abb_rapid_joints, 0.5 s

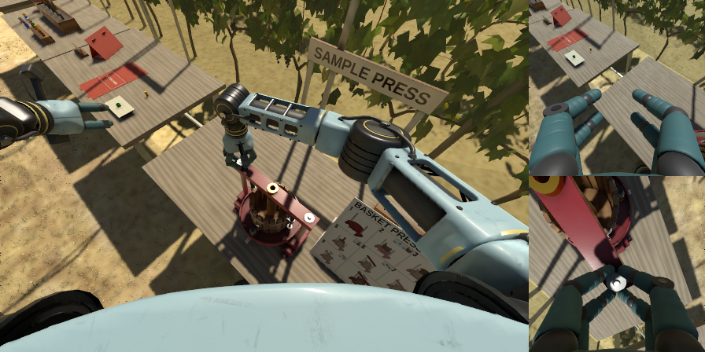R joints 72 -1 -84 61 -108 86 136, 498 58 298, -2 2 -100, -25 97 3, 4, tips 19 -10 130, 19 9 130, -19 9 130, -19 -9 130. L joints 60 97 -63 124 -120 44 -48, 522 400 479, 77 0 -64, 0 -100 0, 40, tips 19 28 131, 19 -28 131, -19 -28 131, -19 28 131. Torso joints 879. Base. Camera 122 0 824, 52 -3 -86, -5 -100 0
T_ROB_R: MoveAbsJ [71.9,-1.2,-83.5,60.5,-107.6,86.2,136.4], vmax, fine, tool0;
T_ROB_R: g_MoveTo 3.6;
T_ROB_R: Set_thumb [19.0,-10.4,130.3];
T_ROB_R: Set_index [18.6,9.5,130.0];
T_ROB_R: Set_middle [-18.6,9.0,129.8];
T_ROB_R: Set_ring [-18.6,-9.3,129.9];
T_ROB_L: MoveAbsJ [60.2,97.4,-63.0,124.0,-119.5,43.7,-48.0], vmax, fine, tool0;
T_ROB_L: g_MoveTo 39.5;
T_ROB_L: Set_thumb [18.5,27.7,131.2];
T_ROB_L: Set_index [18.6,-28.0,131.0];
T_ROB_L: Set_middle [-18.6,-28.0,131.0];
T_ROB_L: Set_ring [-18.6,28.0,130.9];
Set_torso [879.4];
Set_base [0.0,0.0,0.0];

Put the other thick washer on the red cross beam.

T_ROB_R: MoveAbsJ [71.9,-1.2,-83.5,60.5,-107.6,86.2,136.3], vmax, fine, tool0;
T_ROB_R: g_MoveTo 18.8;
T_ROB_R: Set_thumb [18.1,-18.9,131.8];
T_ROB_R: Set_index [18.6,16.4,130.8];
T_ROB_R: Set_middle [-18.6,16.5,130.7];
T_ROB_R: Set_ring [-18.6,-16.7,131.3];
T_ROB_L: MoveAbsJ [60.3,97.4,-63.0,124.0,-119.6,43.7,-48.0], vmax, fine, tool0;
T_ROB_L: g_MoveTo 39.8;
T_ROB_L: Set_thumb [18.5,27.2,131.1];
T_ROB_L: Set_index [18.6,-28.2,131.0];
T_ROB_L: Set_middle [-18.6,-28.3,131.0];
T_ROB_L: Set_ring [-18.6,28.3,130.9];
